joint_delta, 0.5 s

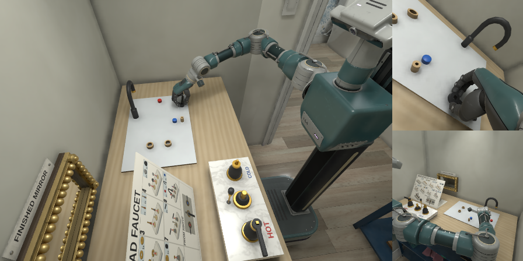R joints 91 78 -100 100 73 -46 27, 555 -377 28, 1 1 -100, 100 5 1, 17, tips 15 30 124, 24 63 125, 7 61 125, -10 40 58, -21 40 53. Torso joints 577. Base. Camera 566 456 717, -7 -67 -74, -99 12 -2

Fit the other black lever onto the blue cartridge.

R531493544636450391618485t502523491i498486495m499489495r500502498l500502498 B500500500
